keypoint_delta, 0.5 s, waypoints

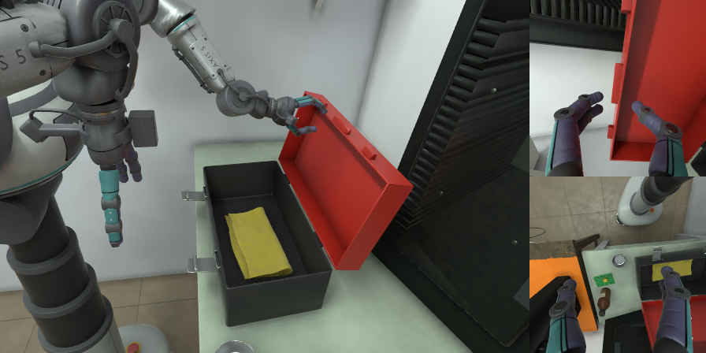R -132 231 271, 0 100 0, -18 0 98, 83, tips 0 -50 96, 8 49 97, -8 49 97. L 122 288 619, 92 29 25, -27 96 -11, 30, tips 0 21 96, 8 -20 97, -8 -20 97. Camera 634, 4 57 82, 100 -6 0

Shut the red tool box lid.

R500500500t500500500i500500500m500500500 L564525517500501498502492496t500500500i500500500m500500500
